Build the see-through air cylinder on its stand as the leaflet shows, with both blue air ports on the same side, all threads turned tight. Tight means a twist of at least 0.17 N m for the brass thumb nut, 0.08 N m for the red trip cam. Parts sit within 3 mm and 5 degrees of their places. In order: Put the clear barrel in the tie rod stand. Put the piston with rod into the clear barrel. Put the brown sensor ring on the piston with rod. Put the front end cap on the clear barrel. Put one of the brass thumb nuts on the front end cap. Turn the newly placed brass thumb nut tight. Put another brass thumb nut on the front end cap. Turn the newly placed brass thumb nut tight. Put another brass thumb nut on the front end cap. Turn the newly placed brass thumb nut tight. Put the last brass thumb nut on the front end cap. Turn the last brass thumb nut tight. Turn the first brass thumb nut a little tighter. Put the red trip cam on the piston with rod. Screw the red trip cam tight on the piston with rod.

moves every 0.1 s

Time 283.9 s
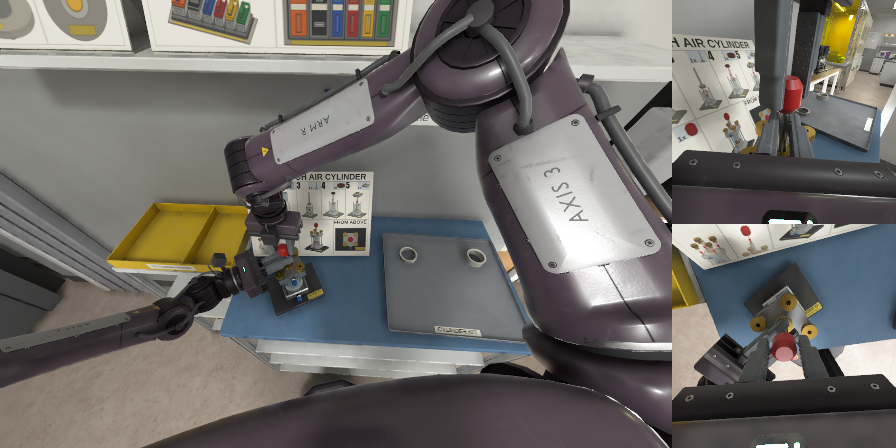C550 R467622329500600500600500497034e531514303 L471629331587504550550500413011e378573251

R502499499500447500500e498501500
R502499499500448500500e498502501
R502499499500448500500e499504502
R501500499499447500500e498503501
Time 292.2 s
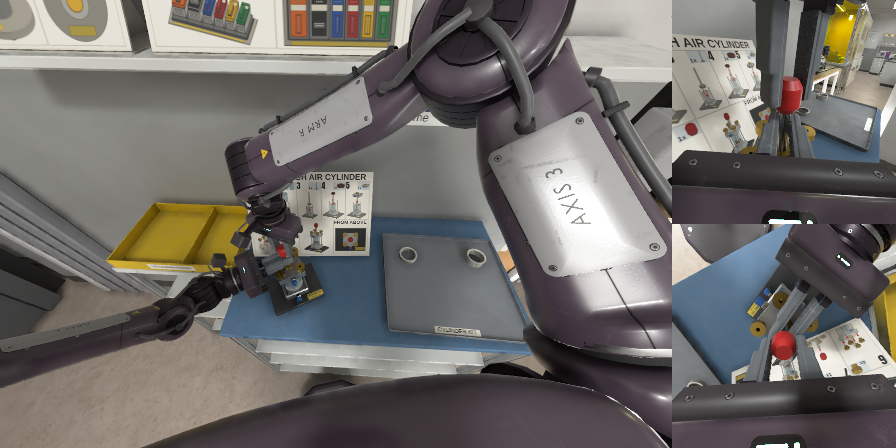C550 R467622329500600500407500538027e530513302 L471630331587504550550500413011e378573251

R502500499500522500500
R502500499500545500500
R502500499500552501500
R501500499500552501500
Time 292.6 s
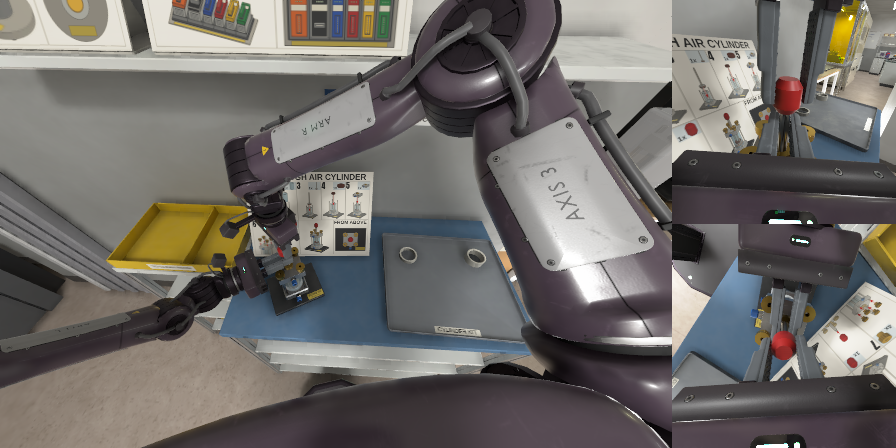C550 R468622329501600500440500580027e532517305 L471630331587504550550500413011e378573251

R501500499500553500500
R501500499501553500500
R501500499501552501500
R502500499501552501500
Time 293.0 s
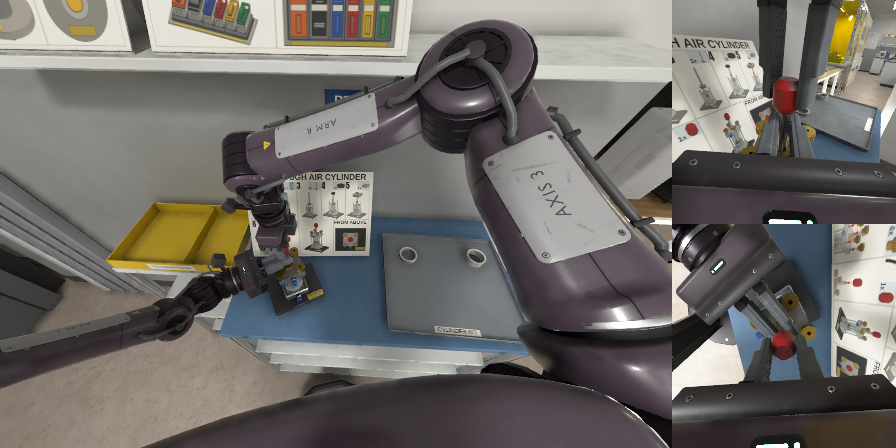C550 R468622329501600500515500599027e535523309 L471629331587503550550500413011e378573251

R502500500501553500500
R501500500501553500500
R501500500501552500500e499507502
R501500499501552500500e498502500
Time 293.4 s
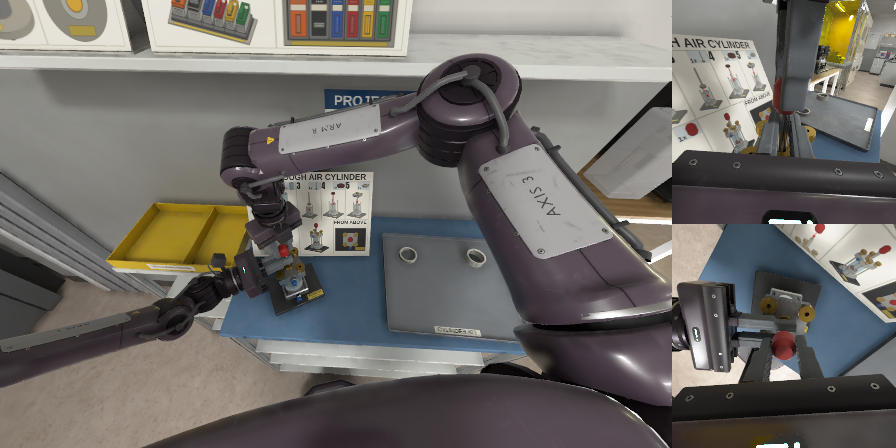C550 R467622329500600499582500557027e536529312 L471629331587504550550500413011e377573251

R502500499501553500500e498502500
R502500500501553500500e497500499
R502500500501552500500e497500499
R502500500501552500500e496500499
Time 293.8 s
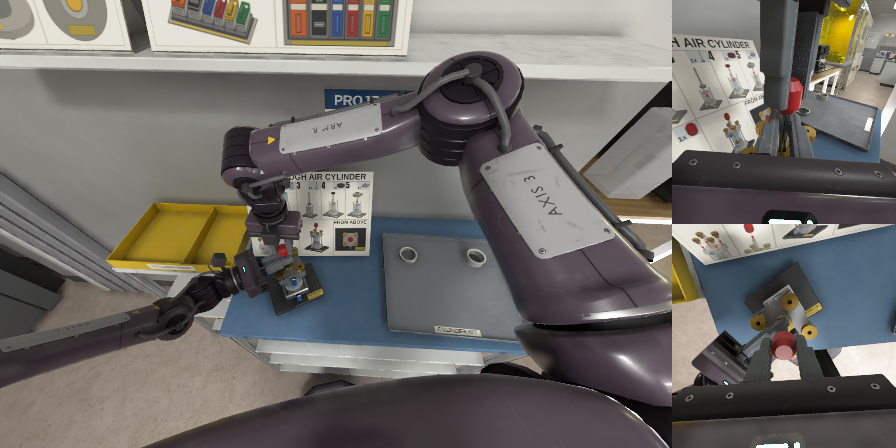C550 R467622329500600500598500481027e537529312 L471629331587504550550500413011e378573251

R502500499501553500500e496502500
R502500499501553499500e496503500
R502500500500553500500e496500499
R502500500500553500500e497501499
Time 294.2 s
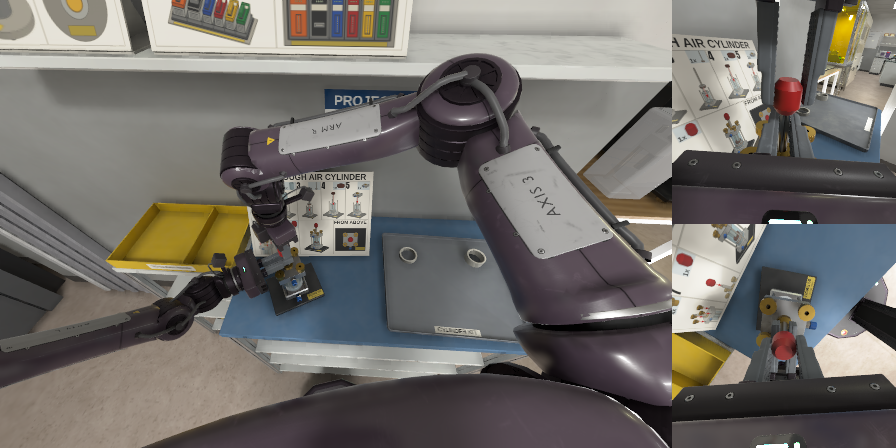C550 R467622329500600500554500416027e537529312 L471629331587504550550500413011e378573251

R502500499501552500500e497500499
R502500499501552500500e497501500
R502500499500553500500e497502500
R502500499500553500500e497501499
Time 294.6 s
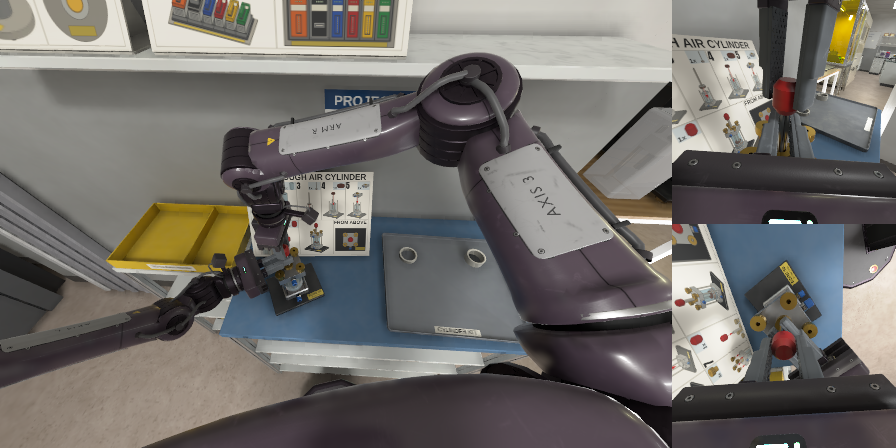C550 R467622329500600500476500403027e537529312 L471629331587504550550500413011e378573251

R502500499501552500500e497502500
R502500499501549500510
R502500499500531500507
hold
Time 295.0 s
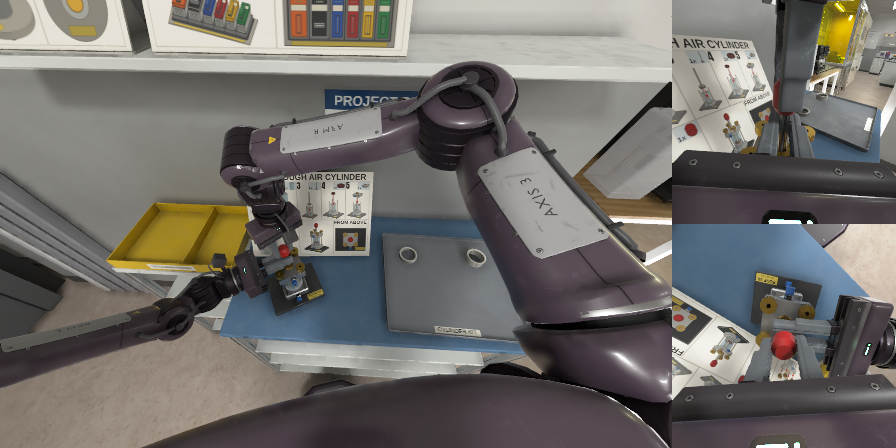C550 R467622329500600500422500438027e537531313 L471630331587504550550500413011e378573251

hold
R501499499501496500500
R501499499500478500500
R501499498500458500500e494488494
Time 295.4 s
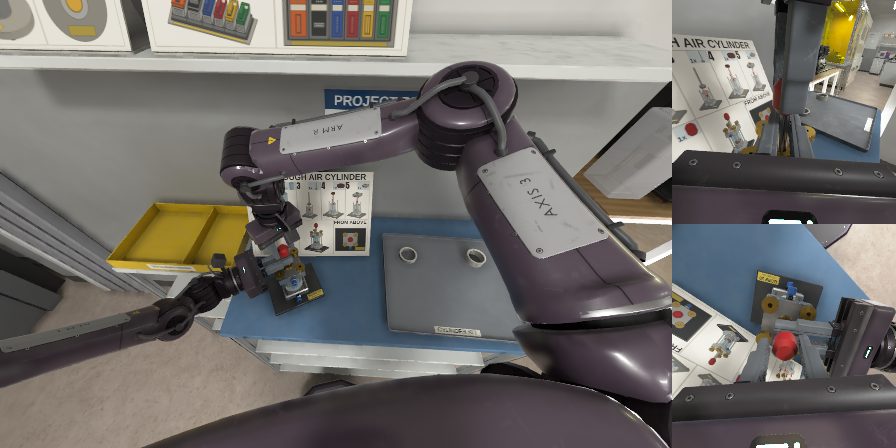C550 R468622329500600500431500428034e537530313 L471629331587504550550500413011e378573251

R501499499500449500500
R501499499500447500500
R501499499500447500500e493486492
R502499499500447500500
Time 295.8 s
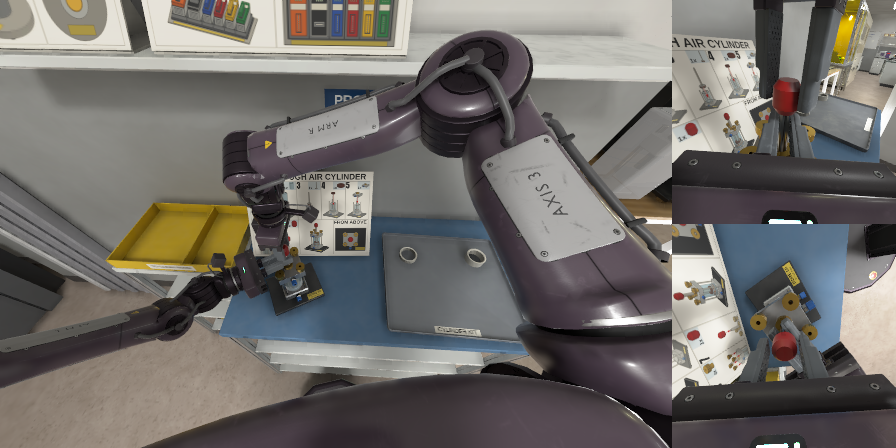C550 R467622329500600500503500400034e535523309 L471629331587504550550500413011e377573251

R502499499500448500500
R502499499500448500500e491487490
R501499499500448500500
R501499499500448500500
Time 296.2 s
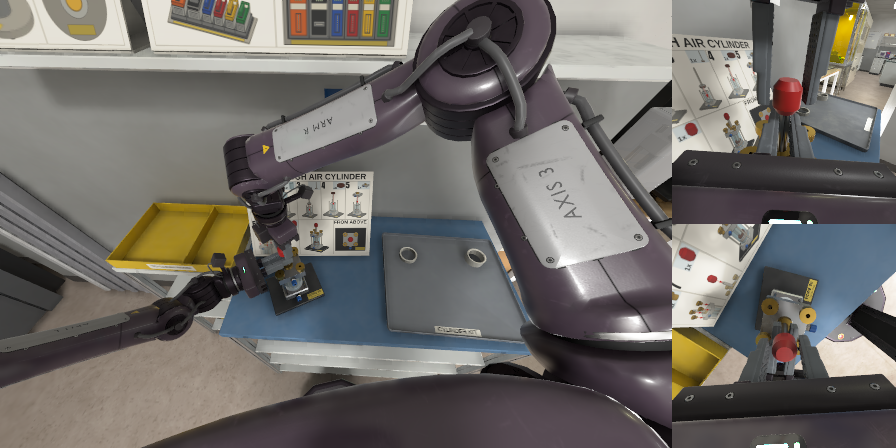C550 R467622329500600500574500432034e532517305 L471629331587504550550500413011e377573251

R502499498499447500500e493494494
R502499499500447500500e496498498
R502500499500448500500e497500499
R502500499500448500500e497501499
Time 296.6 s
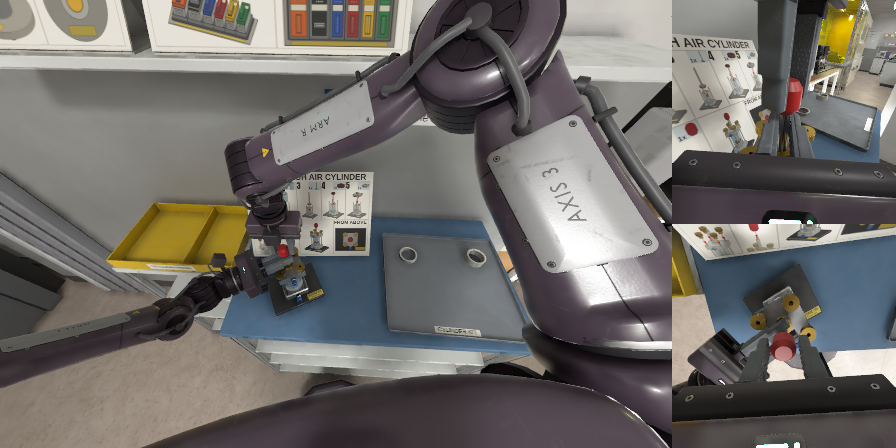C550 R468622329501600500600499507034e531514303 L471629331587504550550500413011e378573251

R501499499500447500500e498502500
R501499499500447500500e498502501
R501499499500448500500e498501500
R501499499499448500500e498503501
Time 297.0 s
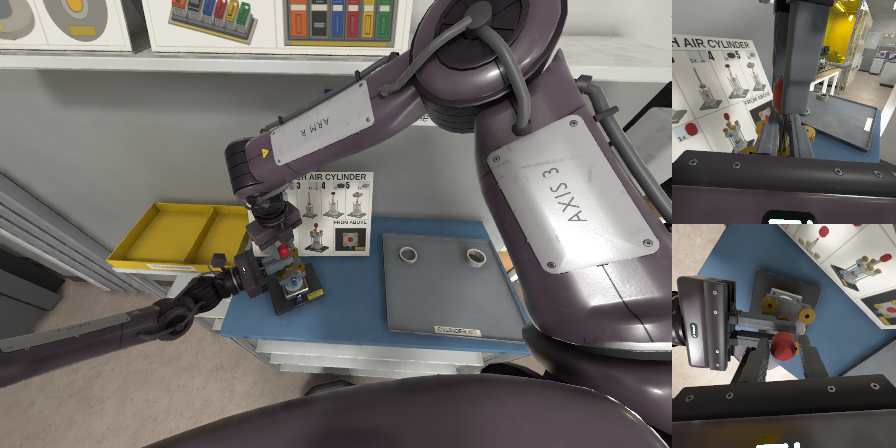C550 R468622329500600500564499577034e531514303 L471629331587504550550500413011e378573251

R502499499499447500500e498503501
R502499499500447500500e499503501
R502499499500448500500e498502501
R501499499500448500500e497501500
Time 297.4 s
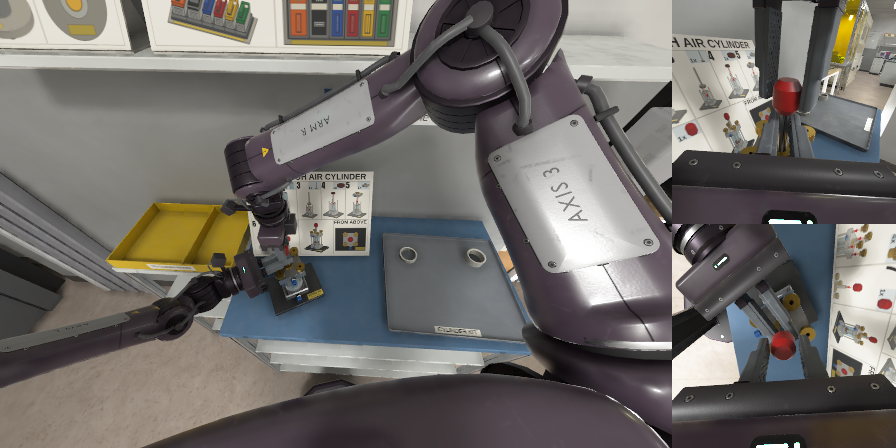C550 R468622329501600500490500599034e531514303 L471629331587504550550500413011e378573251

R501500499500447500500e497501499
R501500499500447500466e498502500
R501499499499447500500e498502500
R502499499499451500500e497500499
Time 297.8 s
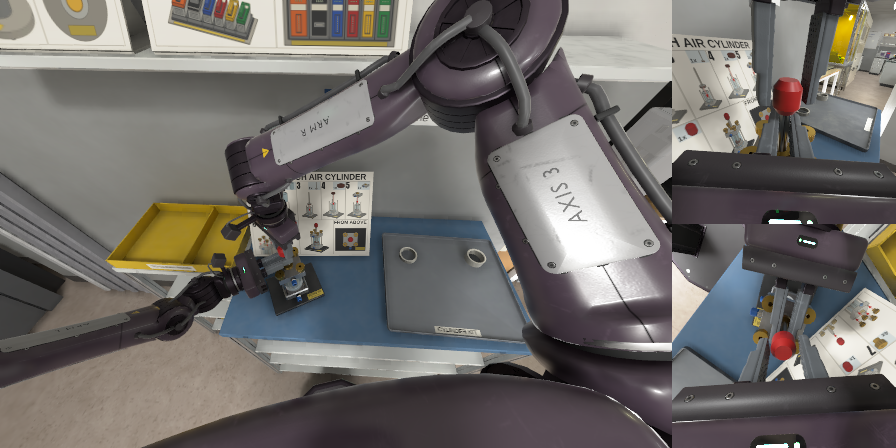C550 R467622329500600500421500561034e531514303 L471629331587504550550500413011e378573251

R502499499500470500500
hold
R501499498500499500500
hold
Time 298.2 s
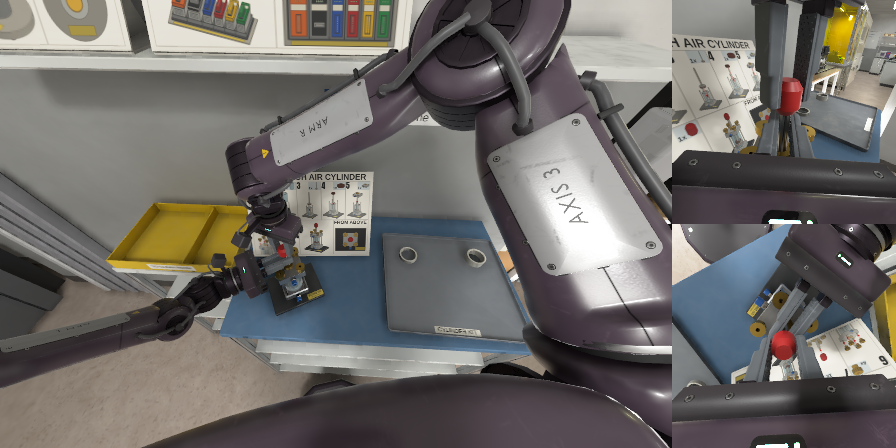C550 R468622329500600500407500538027e530513302 L471629331587504550550500413011e378573251

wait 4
R502498498
hold
hold
R501499498500522500500
R501499498500544500500
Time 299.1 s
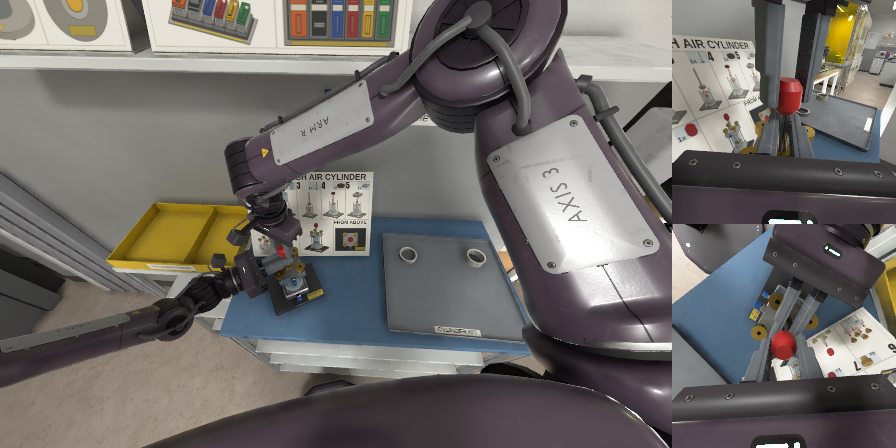C550 R468622329501600500418500558027e531514303 L471629331587503550550500413011e378573251

R501499499500552501500
R501499499500553501500
R502498499501553500500
R501498498501553500500
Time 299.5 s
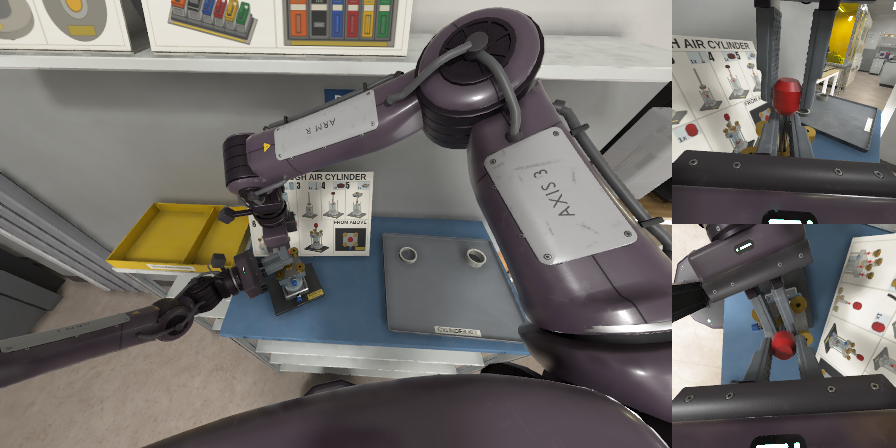C550 R468622329501600500485500599027e534521308 L471629331587503550550500413011e378573250

R501499499501553501500
R501499499501552501500
R501499499501553500500
R501498500501553500500e500512504
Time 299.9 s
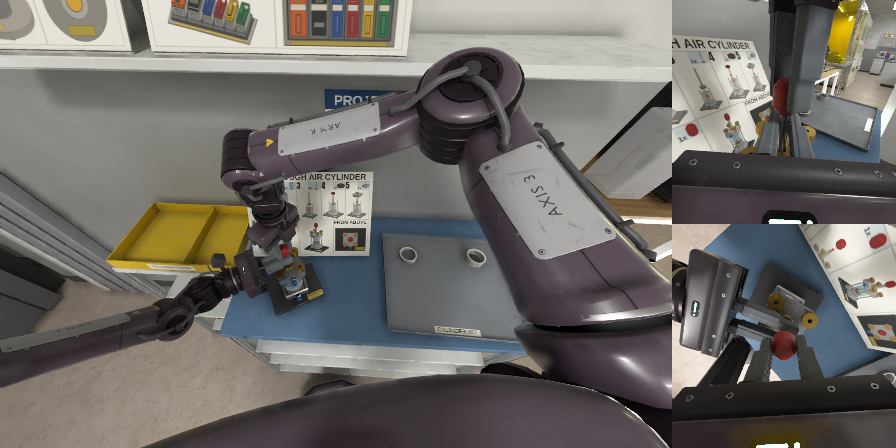C550 R467622329501600500562500579027e536528311 L471629331587503550550500413011e377573251

R501498500501552500500e499504501
R502498500501552500500e498499499
R502498499501553500500e498501500
R502499499501553500500e497500499
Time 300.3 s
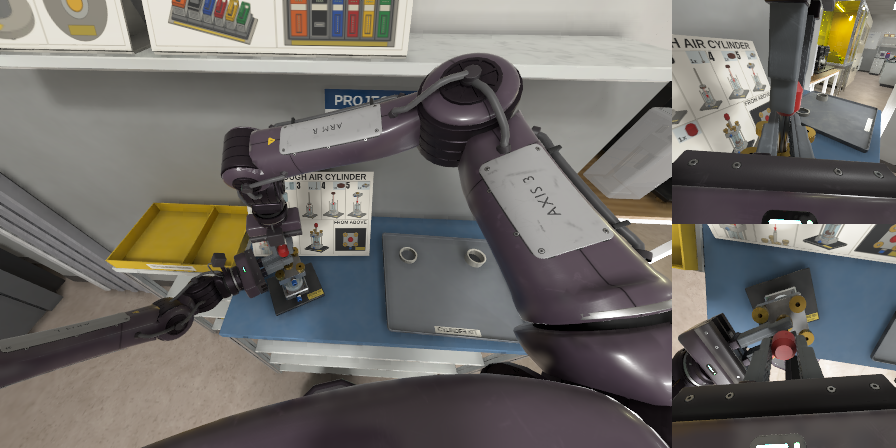C550 R468622329500600499599500510027e537529312 L471629331587504550550500413011e378573251

R502499500501552500500e497500499
R502498500501553500500e497500499
R502498500501553499500e497502500
R502498500501553499500e496502500
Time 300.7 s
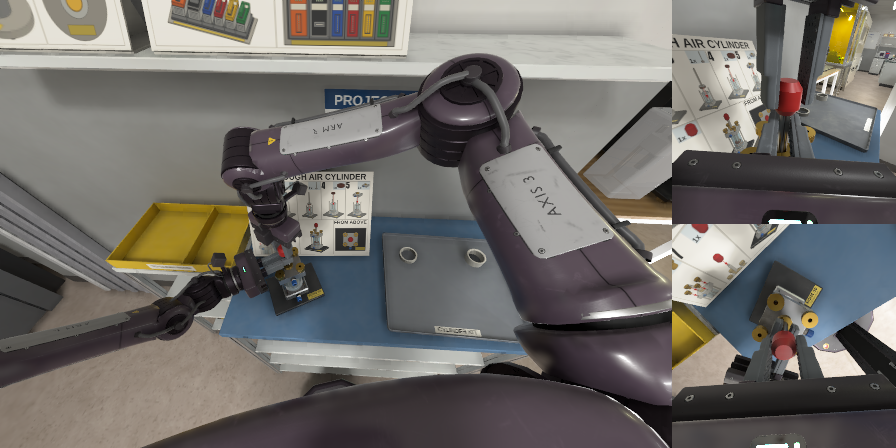C550 R467622329500600500577500436027e537529312 L471629331587504549549500413012e378573251

R502498499501553500500e496500499
R502498499500553500500e497501499
R502498499500553500500e497500499
R502498499501553500500e497499499
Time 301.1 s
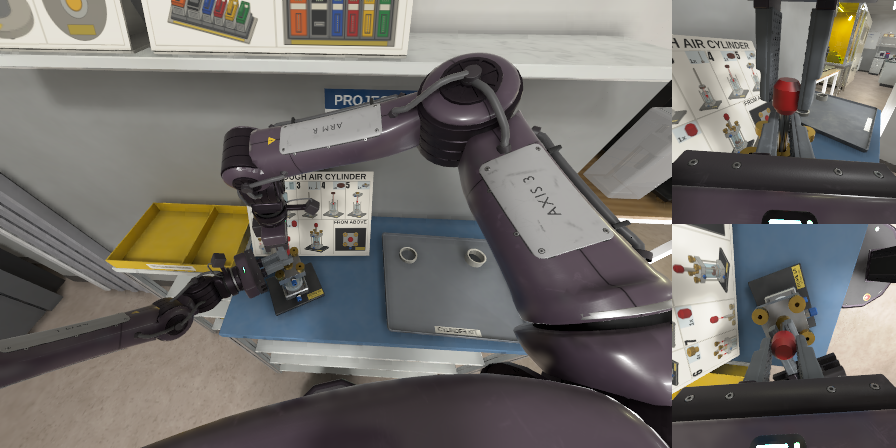C550 R468622329500600500507500400027e537529312 L471629331587503549549500413012e378573250

R502498498501553500500e497499499
R502499498500553500500e497500499 L501500499500499500500
R502498498500553500500e497503500
R502498499500550500500 L501499500
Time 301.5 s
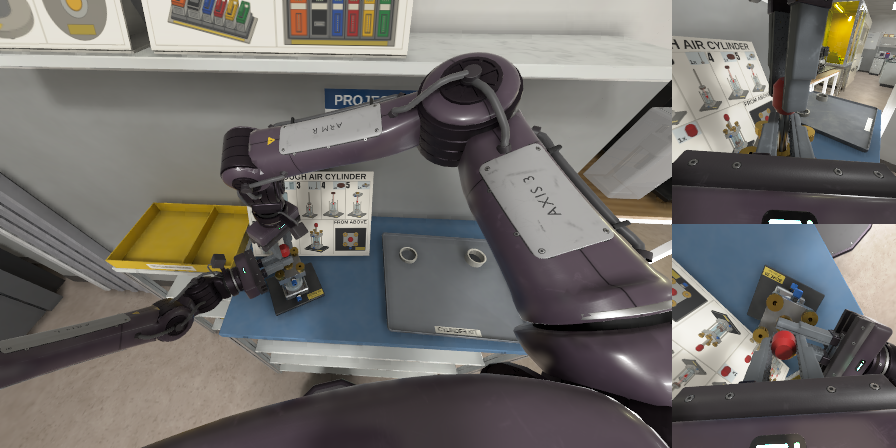C550 R468622329500600500433500425027e537529312 L471629331587503550550500413011e378573251

R502498498500531500500
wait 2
R501498498500500500500
R501498498500500500523 L501499500500499500524
hold
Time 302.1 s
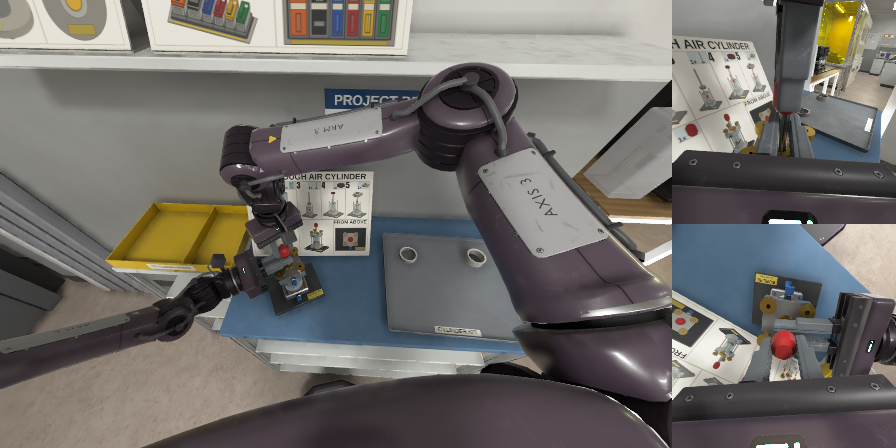C550 R468622329500600500421500439027e537531313 L471629331587503550550500413011e378573250

hold
hold
hold
hold
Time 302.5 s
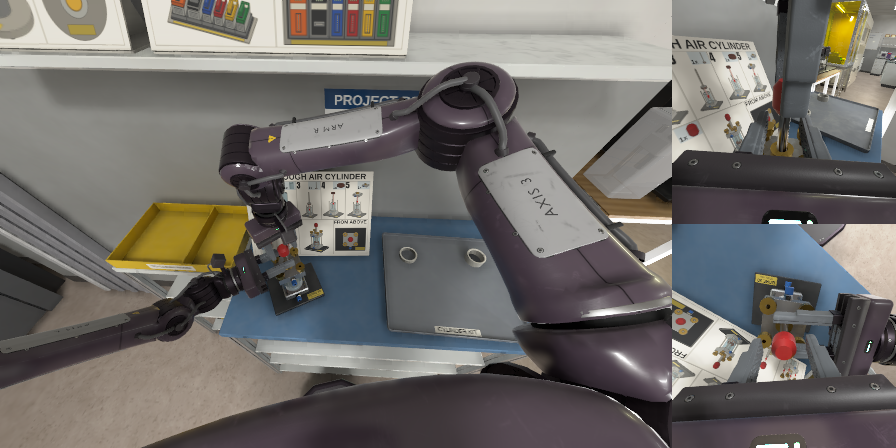C550 R468621329500600500421500439050e537531313 L471629331586503550550500414035e377573251

R502499499 L500499498
R502492499e497490496 L493499494
R502484499e497481493 L485500489
R503477496e500481493 L479499485
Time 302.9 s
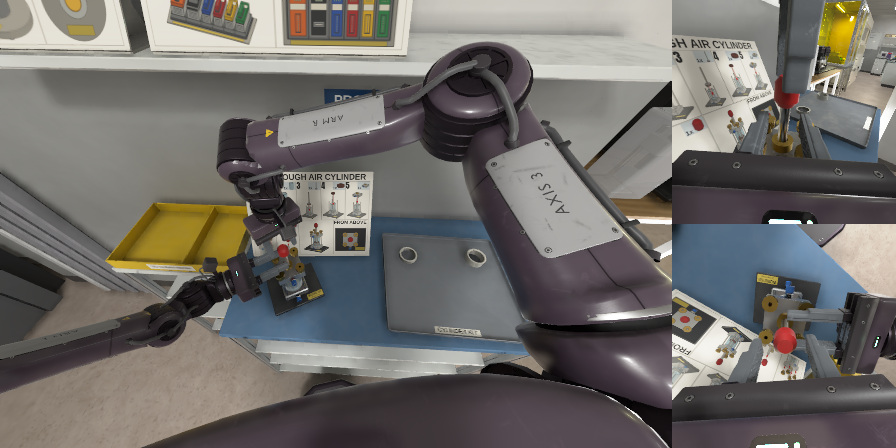C550 R468617329500600500421500439050e537527311 L466629328586503550550500414035e376572247

R505473493e504483494 L475499482
R512470489e511477492 L472497481
R519468484e518474491 L471494481
R521468482e520476491 L469491480
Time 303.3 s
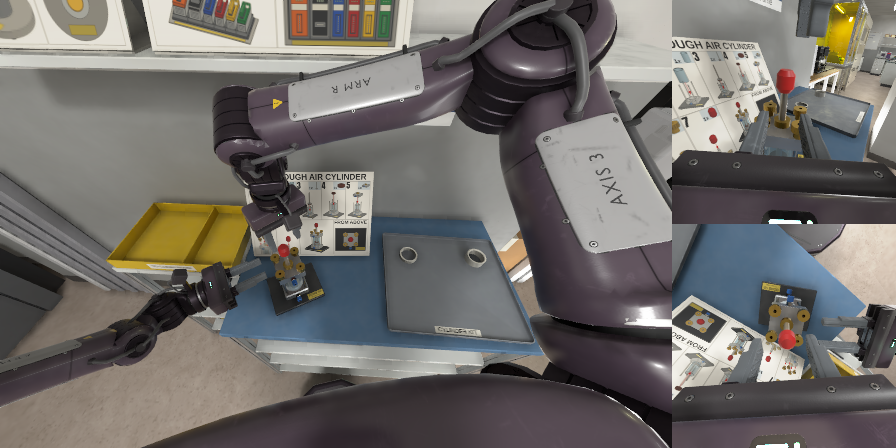C550 R473604324500600500421500439050e543516308 L453628320586503551551500414035e372567238

R520471482e517476488 L468489479
R515478486e512482489 L473490483
R509486490e507491494 L482492488
R505494495 L492496495
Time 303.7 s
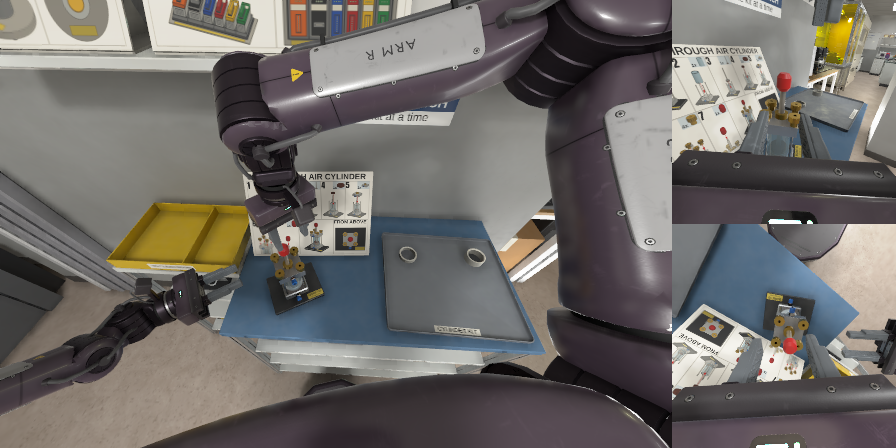C549 R478596319500600501421500438050e550508305 L442624315586503551551500414035e370562227

R503498500 L499499499
hold
hold
hold
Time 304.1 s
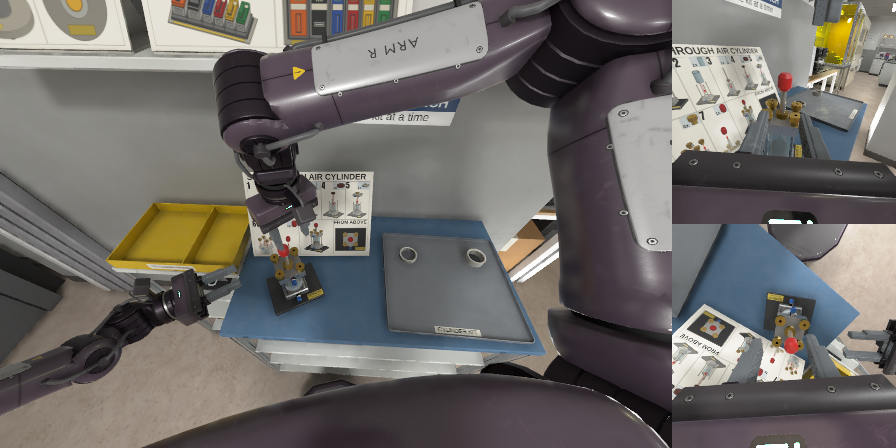C550 R478596319500600500421500439050e550508304 L442624314586503550550500414035e370562226

hold
hold
L501499499
hold
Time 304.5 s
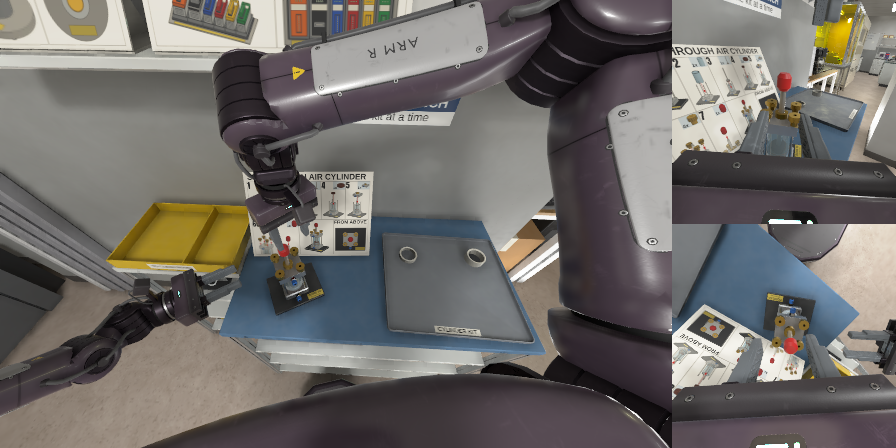C550 R478595319500600500421500439050e550508304 L442624314586503550550500414035e370562226

hold
hold
hold
hold
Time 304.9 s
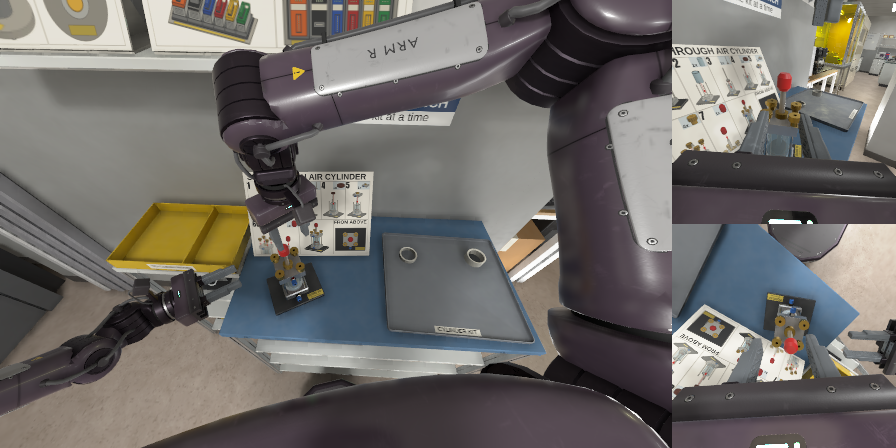C550 R478595319500600500421500439050e550508304 L442624314586503550550500414035e370562226

hold
hold
hold
hold
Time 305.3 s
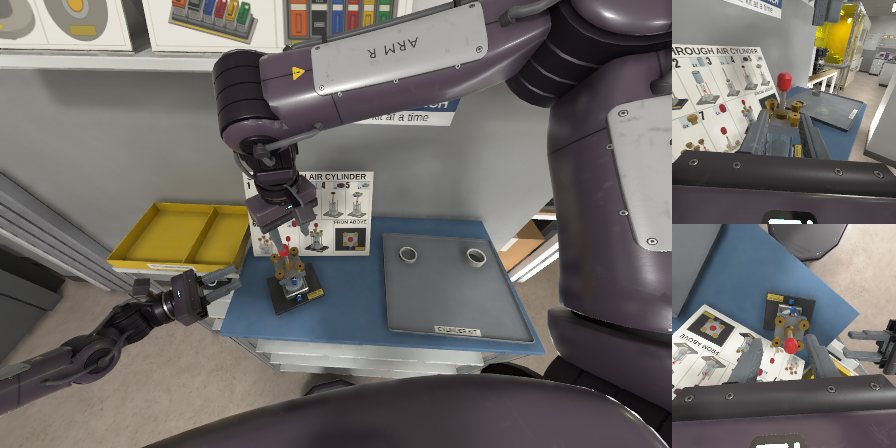C550 R478595319500600500421500439050e550508304 L442624314586503550550500414035e370562226

done
